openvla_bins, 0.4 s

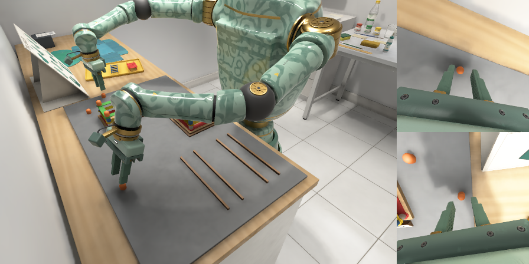R -426 -202 1031, 2 77 64, -68 -46 58, 33. L -212 115 637, -26 88 39, -68 -45 57, 33. Base. Camera 550, -2 -78 -63

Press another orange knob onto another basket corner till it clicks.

128 145 138 127 128 128 76 129 142 138 128 128 128 76 128 128 128
